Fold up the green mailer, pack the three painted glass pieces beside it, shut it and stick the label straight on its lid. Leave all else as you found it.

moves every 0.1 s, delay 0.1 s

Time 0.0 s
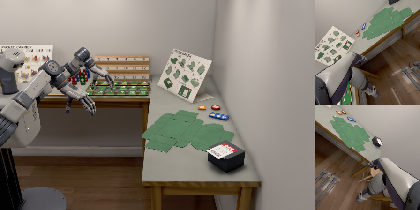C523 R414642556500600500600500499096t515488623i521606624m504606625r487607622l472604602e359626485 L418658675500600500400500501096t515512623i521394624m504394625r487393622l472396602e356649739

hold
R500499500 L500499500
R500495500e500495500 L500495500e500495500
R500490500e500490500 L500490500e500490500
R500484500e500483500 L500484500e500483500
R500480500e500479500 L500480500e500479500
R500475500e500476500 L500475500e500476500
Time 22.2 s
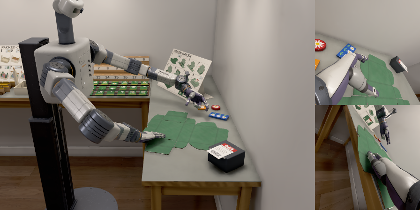C523 R489707580527596511558475577030t556604574i527643597m504653603r482645598l460623585e446624486 L556676644487534407402479506096t515512623i524394624m507393626r490460566l479461559e462636710

Rm501490509
hold
hold
hold
Rm501490510
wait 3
Rm501491510
hold
hold
Rm501492509
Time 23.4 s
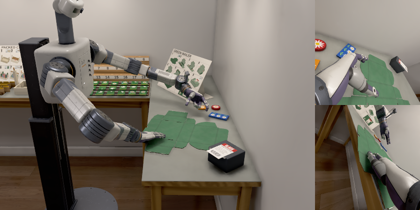C523 R489707580527596511558475577030t556604574i527643597m504653602r482645598l460623585e446624486 L556676644487534407402479506096t515512623i524394624m507393626r490460566l479461559e462636710

hold
Rm501491509
Rm501490510
Rm501491508
hold
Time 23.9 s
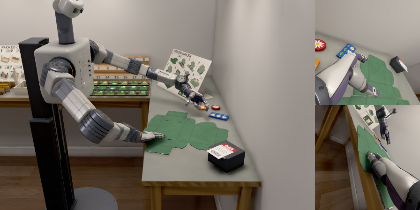C523 R489707580527596511558475577030t556604574i527643597m504653602r482645598l460623585e446624486 L556676644487534407402479506096t515512623i524394624m507393626r490460566l479461559e462636710

R491510499
R486510499
R485510499
Ri506488511m503491509
R494510499i505488511
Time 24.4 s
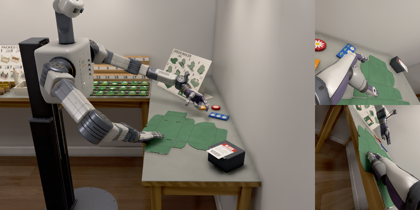C523 R487707580527596511558475577030t556604574i528644596m503653602r482645598l460623585e445625486 L556676644487534407402479506096t515512623i524394624m507393626r490460566l479461559e462636710

hold
Ri504488511
Rm504491509
Ri503488512
hold
Rm505491509
Ri502488512
hold
hold
Ri502488511m506491509
Ri502487512
Ri502488511
Ri501487512
Rm507492509
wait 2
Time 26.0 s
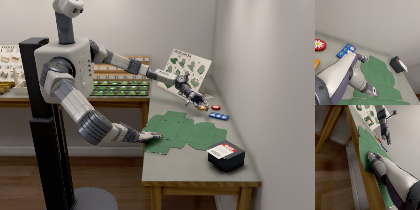C523 R486707580527596511558475577030t556604574i528644596m503653602r482645598l460623585e445625485 L556676644487534407402479506096t515512623i524394624m507393626r490460566l479461559e462636710

hold
Ri501487512m508491509
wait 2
Ri500487512m508491508
hold
Rm508493507
Rm509492507
hold
Ri500487513
Rm508491508
Rm507491509
hold
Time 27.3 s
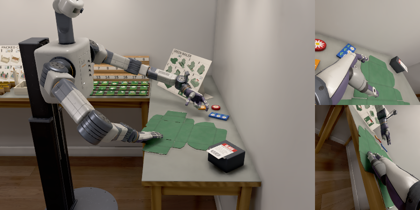C523 R486707580527596511558475577030t556604574i527644597m505653602r482645598l460623585e445625485 L556676644487534407402479506096t515512623i524394624m507393626r490460566l479461559e462636710

Rm507490509
Rm507491509
R497508499 L500502499
R498502499m507492508 L500508498
R499495501e515484507 L500512497500501500500
R497490505495502503500m505493508e517484509
R492489511496506503500i500488510m503494506e517490511 L501504499
R483492520497512502500i500493506m503496504e516507518
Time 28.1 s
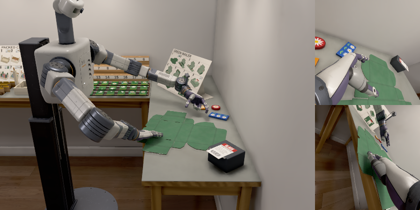C523 R486705580526596509559477577025t556604574i527638603m509648607r482645598l460623585e447622486 L556679643486534407402479507096t515512623i524394624m507393626r490460566l479461559e462638709

R475496527498516501500i500497502m499501499e514524525
R470498531498518501500i501501499m495506494e513535532
R469499532499519501500i501501498m494506494e511540537
R470499532499519500500i501504496m495506494e509542543
R470499531499519500500i500507493e505544548
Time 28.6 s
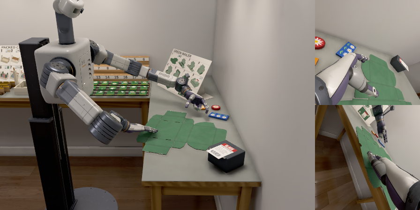C523 R476702592525597501577480561023t556604574i527633607m507650606r482645598l460623585e453632497 L556679643486534407402479507096t515512623i524394624m507393626r490460566l479461559e462638709

R470498531499519500500i500509492e501545552
R470498531500519500500i500507494m500501498e497544555
R471498532500519500500m500502498
R474499528499517500500i500501499m500501499e484540552
R483499518499511500500m500499501e485527533
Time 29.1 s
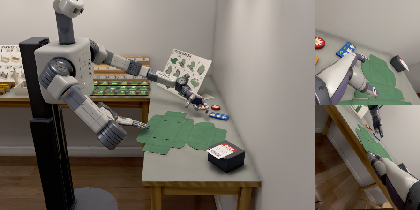C523 R461701607523597493593480532031t556604574i527644597m504655601r482645598l460623585e451657526 L556679643486534407402479507096t515512623i524394624m507393626r490460566l479461559e462638709

Ri500500499m500499501
hold
hold
R500501500500500500500
Rm500499500
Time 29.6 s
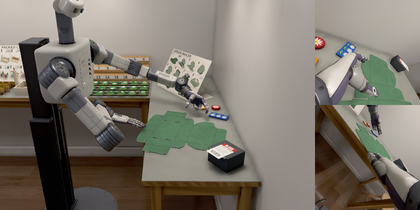C523 R458701610523597491595480526030t556604574i527643596m504654602r482645598l460623585e449660529 L556679643486534407402479507096t515512623i524394624m507393626r490460566l479461559e462638709

hold
L499499500
hold
L500500501
hold
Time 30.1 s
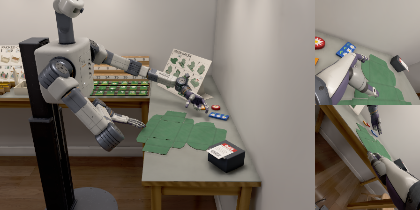C523 R457701610523597491595480526030t556604574i527643596m504653602r482645598l460623585e449660529 L556679643486534407402479507096t515512623i524394624m507393626r490460566l479461559e462638709

hold
hold
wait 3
R499500501 L498500503500499500500 B500500498
R497500503500499500500 L495500508 B502500494
R494500506500498500500 L491500515500497500500 B504501489
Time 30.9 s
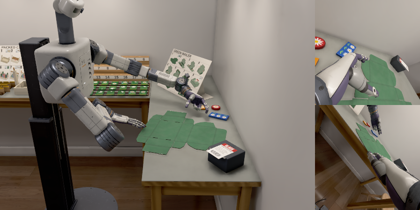C523 R457701610523597491595480525030t556604574i527643596m504653602r482645598l460623585e449660529 L556679643487534407402479507096t515512623i524394624m507393626r490460566l479461559e462638709

R492500508500496500500 L488500520500497500500 B507501485
R491500511500496500500 L485501524500496500500 B508500481
R490500511500496500500 L484500525500496500500 B509501480
R489500510500496500500 L484500524500496500500 B508502480
R489500510500496500500 L484500525500496500500 B508501481
